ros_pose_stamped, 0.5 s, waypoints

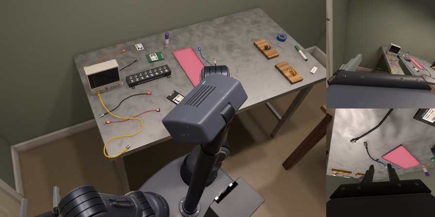R 337 -503 128, 30 -56 -77, 87 50 -2, 38. L 291 423 248, 89 -45 -7, -42 -86 30, 110. Base. Camera -185 315 1165, 43 -40 -81, -65 -76 3
right_pose: {position: {x: 0.3368, y: -0.5030, z: 0.1280}, orientation: {x: 0.469, y: 0.816, z: -0.179, w: 0.288}}
right_gripper: {position: 0.0378}
left_pose: {position: {x: 0.2911, y: 0.4233, z: 0.2479}, orientation: {x: 0.729, y: -0.062, z: 0.631, w: 0.257}}
left_gripper: {position: 0.1100}
base: {forward: 0.0000, left: 0.0000, turn_left: 0.000}

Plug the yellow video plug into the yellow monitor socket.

right_pose: {position: {x: 0.3087, y: -0.5804, z: 0.0683}, orientation: {x: 0.499, y: 0.790, z: -0.190, w: 0.303}}
left_pose: {position: {x: 0.2911, y: 0.4231, z: 0.2480}, orientation: {x: 0.729, y: -0.062, z: 0.632, w: 0.257}}
base: {forward: -0.0002, left: 0.0000, turn_left: 0.000}
